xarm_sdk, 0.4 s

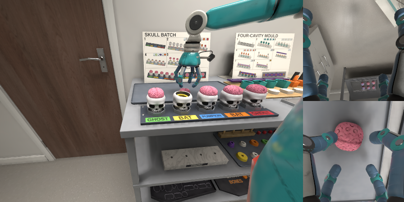R 374 -470 67, 0 1 -100, -8 100 1, 61, tips 0 -37 123, 37 0 123, 0 37 123, -37 0 123. L 396 370 265, 0 0 -100, 0 -100 0, 126, tips 0 73 123, 73 0 123, 0 -73 123, -73 0 123. Base. Head -41 29. Camera 145 -61 214, 66 -58 -48, -66 -75 0
right.set_servo_cartesian([374.1, -470.2, 66.7, 179.5, 0.0, -175.2])
right.set_gripper_position(414)
right.move_thumb(0.0, -37.4, 123.0)
right.move_index(37.2, 0.0, 122.8)
right.move_middle(0.0, 37.4, 123.1)
right.move_ring(-37.5, 0.0, 122.7)
left.set_servo_cartesian([396.0, 369.7, 265.5, 179.9, 0.2, 0.1])
left.set_gripper_position(850)
left.move_thumb(0.0, 72.7, 123.1)
left.move_index(72.8, 0.0, 123.1)
left.move_middle(0.0, -72.8, 123.1)
left.move_ring(-72.8, 0.0, 123.1)
base.move(0.0, 0.0, 0.0)
head.move(-41.4, 28.5)

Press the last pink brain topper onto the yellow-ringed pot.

right.set_servo_cartesian([374.8, -476.9, 59.1, 179.8, 0.2, -176.8])
right.set_gripper_position(412)
right.move_thumb(0.0, -37.5, 123.0)
right.move_index(36.5, 0.0, 122.8)
right.move_middle(0.0, 37.1, 123.2)
right.move_ring(-37.2, 0.0, 122.7)
left.set_servo_cartesian([396.1, 370.3, 265.2, 179.9, 0.1, 0.1])
base.move(0.1, -0.1, 0.0)
